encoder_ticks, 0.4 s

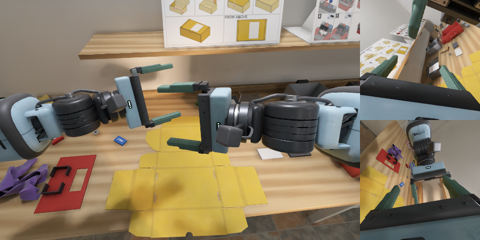R joints 112 47 -92 135 35 -23 -15, 406 22 334, 34 91 -25, 35 12 93, 110. L joints 99 50 -85 122 13 -8 5, 496 21 333, 44 -90 -4, -41 -16 -90, 110. Torso joints 453. Base. Head 0 46. Camera 167 0 570, 70 0 -71, 0 -100 0
3326,2579,997,3589,2442,1786,1873,110,3177,2622,1079,3438,2195,1957,2103,110,453,0,0,2048,2047,2566

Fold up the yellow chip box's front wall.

3326,2579,997,3589,2442,1785,1873,110,3174,2639,1064,3491,2382,1859,2158,110,453,0,0,2048,2047,2566
